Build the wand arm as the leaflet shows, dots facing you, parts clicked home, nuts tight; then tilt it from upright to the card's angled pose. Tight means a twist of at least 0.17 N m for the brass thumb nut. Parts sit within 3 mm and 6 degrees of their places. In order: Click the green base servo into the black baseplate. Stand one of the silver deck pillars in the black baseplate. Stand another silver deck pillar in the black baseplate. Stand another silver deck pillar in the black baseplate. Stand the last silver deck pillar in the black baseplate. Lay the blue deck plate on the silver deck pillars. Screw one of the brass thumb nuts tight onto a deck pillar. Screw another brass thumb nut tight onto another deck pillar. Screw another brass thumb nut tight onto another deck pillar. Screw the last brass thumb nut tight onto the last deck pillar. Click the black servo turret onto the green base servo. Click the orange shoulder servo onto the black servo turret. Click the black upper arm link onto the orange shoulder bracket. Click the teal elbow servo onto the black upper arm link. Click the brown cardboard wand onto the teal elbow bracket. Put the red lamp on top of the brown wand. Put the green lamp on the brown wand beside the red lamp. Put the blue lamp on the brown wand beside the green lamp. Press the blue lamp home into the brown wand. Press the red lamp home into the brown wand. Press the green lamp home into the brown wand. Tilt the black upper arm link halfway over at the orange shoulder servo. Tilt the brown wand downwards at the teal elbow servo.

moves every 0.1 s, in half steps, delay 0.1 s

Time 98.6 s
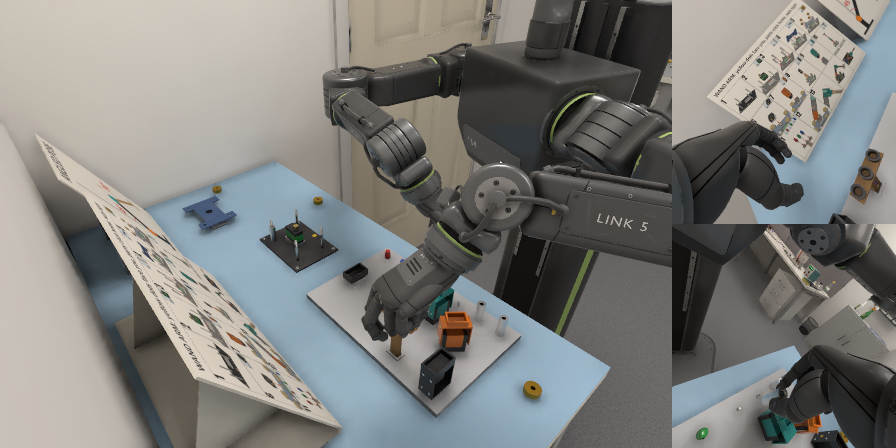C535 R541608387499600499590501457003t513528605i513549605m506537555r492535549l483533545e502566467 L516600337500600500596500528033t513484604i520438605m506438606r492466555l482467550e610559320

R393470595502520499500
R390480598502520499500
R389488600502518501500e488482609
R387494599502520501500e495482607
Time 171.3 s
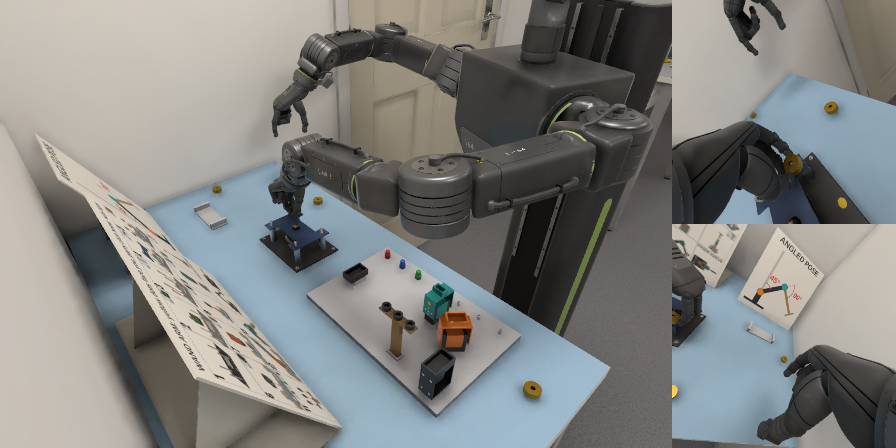C535 R467600500500600500404500471042t513502605i512576606m505537562r492534556l482533550e538564565 L472625444500600500555500416009t510470603i521440607m504455602r492464547l482465543e532571368

L512496508501556498500t503494499i499514497m501497501
L515496506502552499500t502492498i499515496m501498501r500500499l501500499e490522528
L515496506502540501500t502493498m501497501e494514521
Lt501496499i499514497m501495502l500499499
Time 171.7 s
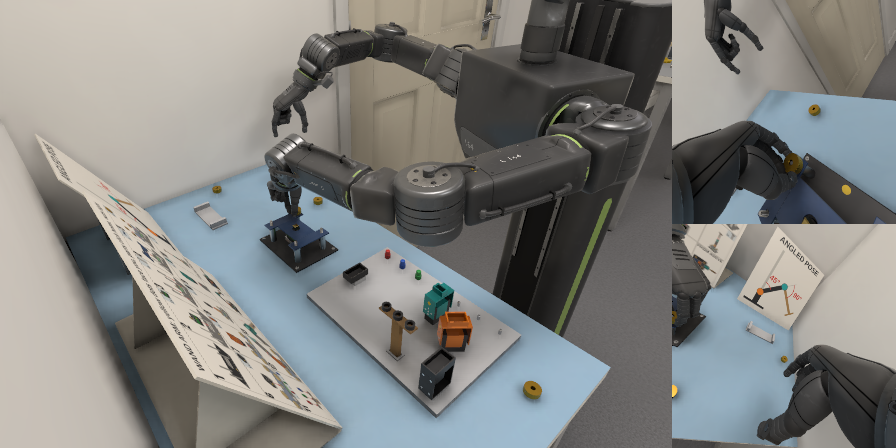C535 R467601500500600500404500471042t513502605i512576606m505537562r492534556l482533550e538564565 L471625444500600500529500404008t513470603i520440607m504457602r492464548l482466544e531576370

Lt500498499i499513497m501493502
Lt500499500i499512498
Lt500501500i499512498m501492503r500500501l501501501
Lt500499500r500501502l501501502
L516496509t500499500i499506499m500496502r500500501l500500501
L513496512t500499500i499500500m500500499r500500499l500499499
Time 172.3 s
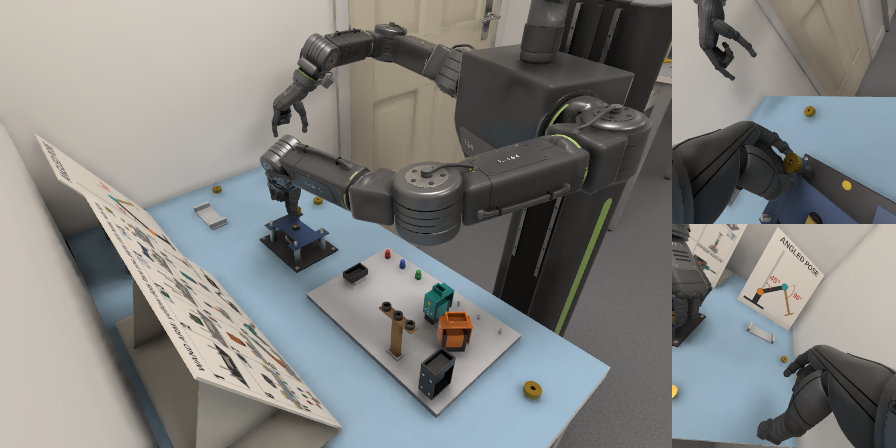C535 R467600500500600500404500471042t513502605i512576606m505537562r492534556l482533550e538564565 L471625444499600501523501403010t513471603i521439607m504458601r492465549l482466544e531576371

L513496514t500501500i500499500m500499500l500500499
Lt500501500i500498500m500497501l500500499
L512496510501482498500t500502500i500497500m500495501
L512496510499446498500t500502499i500497499m500494501
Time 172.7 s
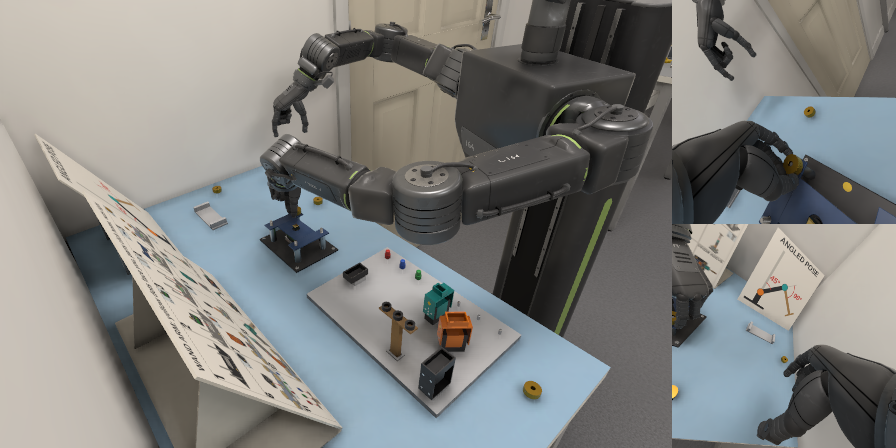C535 R467600499500600500404500471042t513502605i512576606m505537562r492534556l482533550e538564565 L471625444500600501523501403011t513473604i521438607m504460600r492465548l482465543e531577372

L512496508499414498500t500507500i499499499m500483504r500500502l500501502
L512496508500394500500t501508500i499502498m500478505r500502503l500501504
L510496507502386501500t500507501i499503499m501475506r500501505
L510500509502384501500t500502501i500503500m502477506e494444523
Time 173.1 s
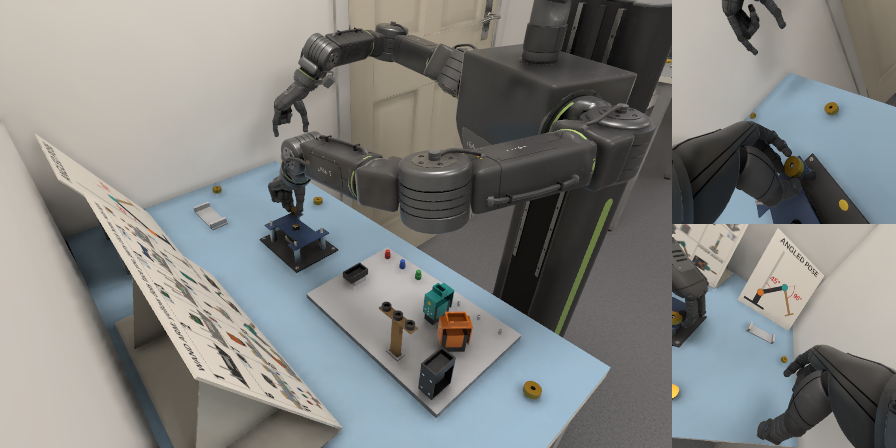C535 R468600500500600500404500471042t513502605i512576606m505537562r492534556l482533550e538564565 L472625445501600499564499423025t513480604i520438606m504447602r492466550l482466546e531570369

L503498503502382501500i500502500m502494502r500500502l500500501e489460539
L501498498501382502500i500502500m501505500r500500503l501501503
L501496498501400502500m500508500
L501496498499436504500
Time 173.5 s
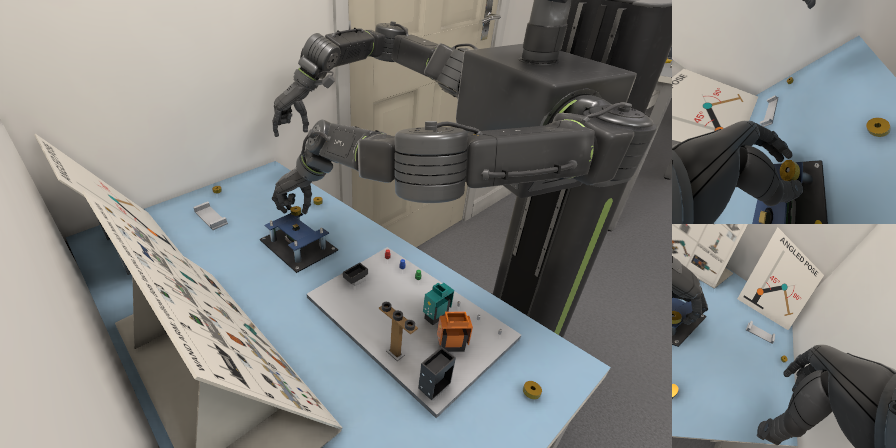C535 R468600500500600500404500471042t513502605i512576606m505537562r492534556l482533550e538563565 L473625446502600500597499477029t513481605i520440606m506437606r492466554l482467549e530563374

L502496501499468502500m500503500
hold
hold
L502500499
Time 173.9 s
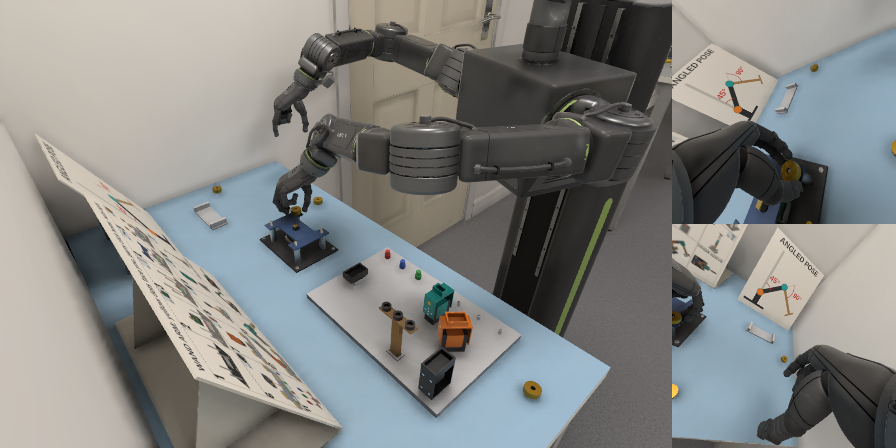C535 R467600500500600500404500471042t513502605i512576606m505537562r492534556l482533550e537563565 L473625446500600501600500498027t513480605i520441606m506441606r492466555l482467550e529562378

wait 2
Lt500495500i500506500m500506500
hold
Lt500495500i500506500m500506500
Lt500499499i500501499m500502499
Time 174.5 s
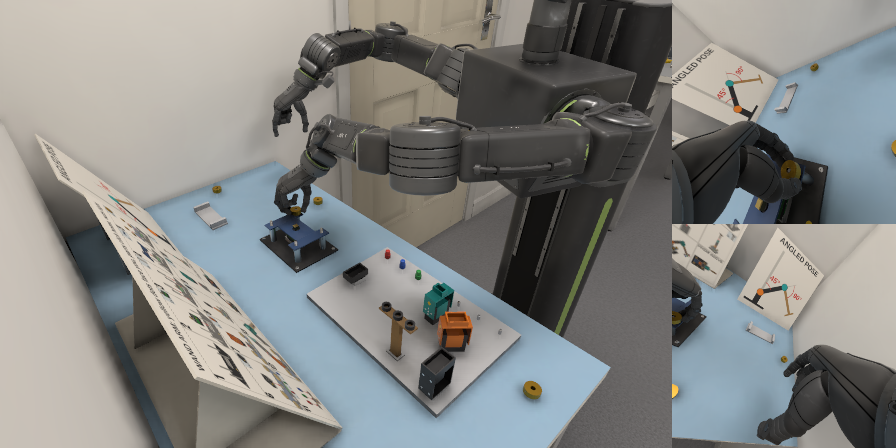C535 R467600500500600500404500471042t513502605i512576606m505537562r492534556l482533550e537563565 L473625446500600500600500498020t513478605i520445606m506445606r492466555l482467550e529563378

Lt501482494i499508497m499509496r500500499l500500499
Lt503468486i498515494m499516492r500500497l500500498
Lt505460478i497520492m499520489
Lt506460477i497520491m499520489l501500498
L502496499500510500500i496520491m500521489r500500498l501500498
L504496499500524500500t505464480i494518492m501518490r500500498
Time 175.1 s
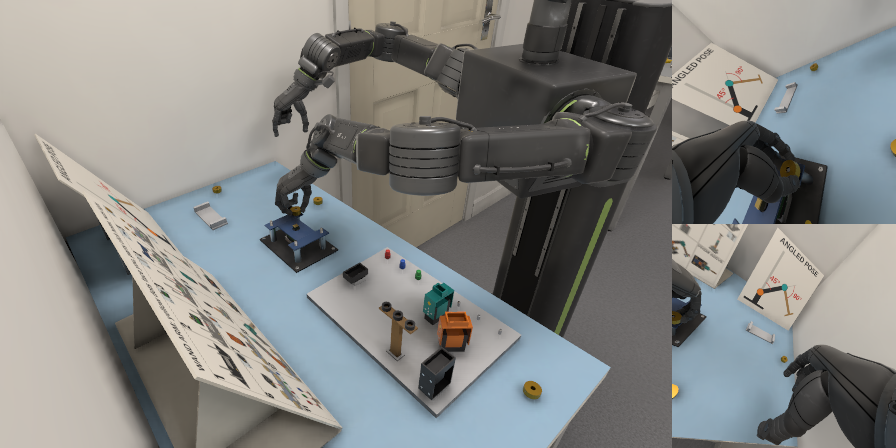C535 R468600500500600500404500471042t513502605i512576606m505537562r492534556l482533550e537563565 L473625446500600500600500498014t513474604i522448605m503448605r492466553l482467548e529563378

L506496500500540500500t504469485i492511496m501516492r500500498l500500498e506496477
L509498498500548500500t502476490i495510497m501513494r499500498l500500498
L508498494500552500500t502481493i499509497m499513495r499500498
L508498494502552501500t501484495i499508498m500511496r500500498l500499498
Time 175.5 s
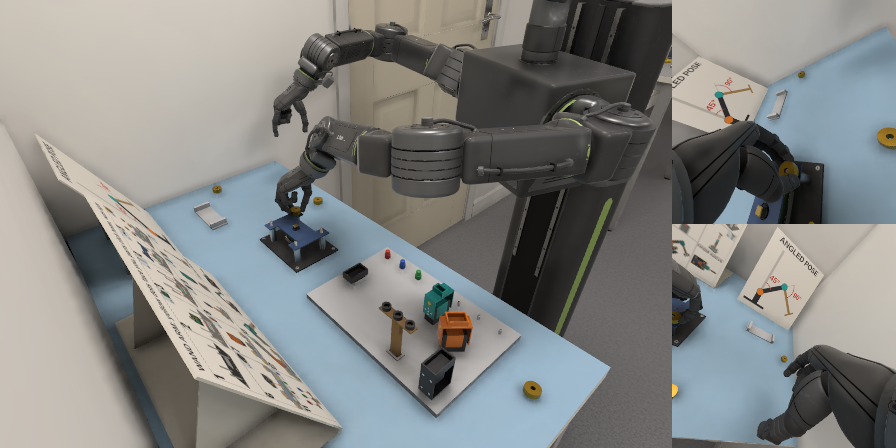C535 R467600500500600500404500471042t513502605i512576606m505537562r492534556l482533550e537563565 L473625446500600500598500480014t513474604i520448605m505445606r492466550l483467545e530562375

L507498496502552501500t499488496i498507497m500510496r500499498
L507498498502552501500t498490497i498508497
L507498498500554500500t496490497i498509497m501510496l500499499e507504481
L507498498500554500500t496484494i498513496m501514494r500499499
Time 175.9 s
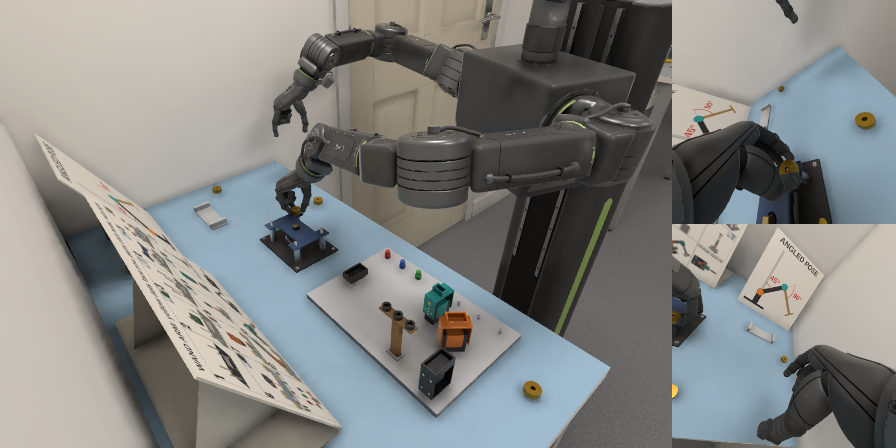C535 R467600500500600500404500471042t513502605i512576606m505537562r492534556l482533550e537563565 L473625446500600500589500454015t516473604i520446605m504445606r492466548l482466544e531563371

L507498496500554500500t497475489i497518494m500519491
L507498496502554501500t496474488i497519493r500499499
L507498496502554501500i498519493
L505498495502554501500t495476489
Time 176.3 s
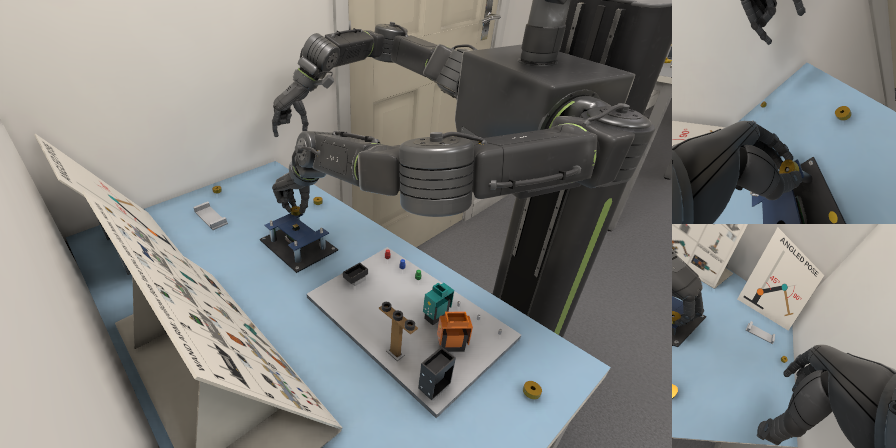C535 R467600500500600500404500471042t513502605i512576606m505537562r492534556l482533550e537564565 L473625446500600500571500430014t517472604i519445606m502446606r492465547l482465543e532565369

L504498495500554500500t493478490i498518493m503517492
L503498497500554500500t491481492i497516494
L504498495500554500500t489484493i497514495m503515493
L502498492500554500500t488486494i498512496m502513494
